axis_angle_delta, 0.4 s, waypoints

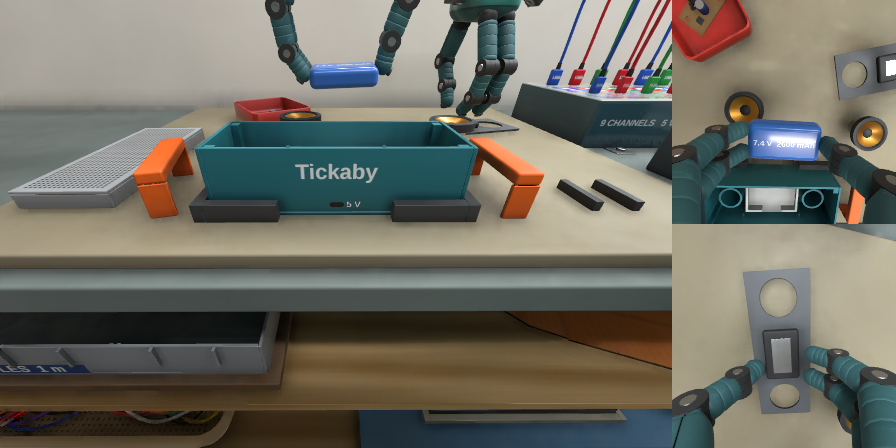R 597 -167 52, 0 1 -100, -97 -26 0, 36, tips 0 -27 145, 12 27 146, -12 25 147. L 508 -6 103, 10 -4 -99, 2 -100 5, 62, tips 0 40 145, 12 -39 147, -12 -39 147. Base. Head 0 33. Camera 191 0 118, 83 0 -55, 0 -100 0

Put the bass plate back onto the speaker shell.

right position: 0.0 0.0 -0.5; rotation: -0.70 -0.25 0.67 0.7; gripper: 2.7; thumb: 0.0 0.2 0.0; index: 0.0 -0.4 0.0; middle: 0.0 -0.2 0.1
left position: -9.5 0.9 0.2; rotation: -0.43 -0.90 -0.05 5.6; gripper: 4.8; thumb: 0.0 -1.9 -0.3; index: 0.0 1.5 -0.2; middle: 0.0 1.5 -0.2
base: 0.0 0.0 0.0
